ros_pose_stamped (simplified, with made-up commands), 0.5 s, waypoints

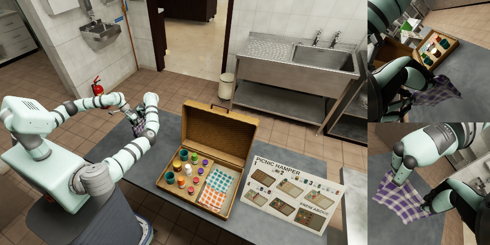R 573 0 1067, 0 0 -100, -2 100 0, 0, tips 13 28 105, 19 41 105, 3 42 106. L 491 0 1069, 0 0 -100, -1 100 0, 0, tips 13 -30 105, 19 -42 105, 3 -42 106. Base. Camera -125 -728 1944, 62 36 -70, 47 -88 -5
right_pose: {position: {x: 0.5728, y: 0.0002, z: 1.0674}, orientation: {x: -0.010, y: 1.000, z: -0.002, w: 0.002}}
right_gripper: {position: 0.0002}
right_thumb: {thumb_x: 0.0129, thumb_y: 0.0285, thumb_z: 0.1054}
right_index: {index_x: 0.0186, index_y: 0.0409, index_z: 0.1051}
right_middle: {middle_x: 0.0032, middle_y: 0.0418, middle_z: 0.1056}
left_pose: {position: {x: 0.4906, y: 0.0000, z: 1.0690}, orientation: {x: -0.007, y: 1.000, z: -0.002, w: 0.001}}
left_gripper: {position: 0.0000}
left_thumb: {thumb_x: 0.0126, thumb_y: -0.0301, thumb_z: 0.1052}
left_index: {index_x: 0.0193, index_y: -0.0417, index_z: 0.1054}
left_middle: {middle_x: 0.0030, middle_y: -0.0422, middle_z: 0.1058}
base: {forward: 0.0000, left: 0.0000, turn_left: 0.000}

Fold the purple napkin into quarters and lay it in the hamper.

right_pose: {position: {x: 0.5727, y: -0.0026, z: 1.0682}, orientation: {x: -0.010, y: 1.000, z: -0.002, w: 0.002}}
right_gripper: {position: 0.0000}
right_thumb: {thumb_x: 0.0155, thumb_y: 0.0531, thumb_z: 0.0954}
right_index: {index_x: 0.0155, index_y: 0.0259, index_z: 0.0980}
right_middle: {middle_x: 0.0039, middle_y: 0.0347, middle_z: 0.1020}
left_pose: {position: {x: 0.4900, y: -0.0025, z: 1.0696}, orientation: {x: -0.008, y: 1.000, z: -0.001, w: 0.001}}
left_thumb: {thumb_x: 0.0148, thumb_y: -0.0544, thumb_z: 0.0952}
left_index: {index_x: 0.0155, index_y: -0.0270, index_z: 0.0986}
left_middle: {middle_x: 0.0037, middle_y: -0.0338, middle_z: 0.1009}
base: {forward: -0.0032, left: -0.0644, turn_left: 0.002}
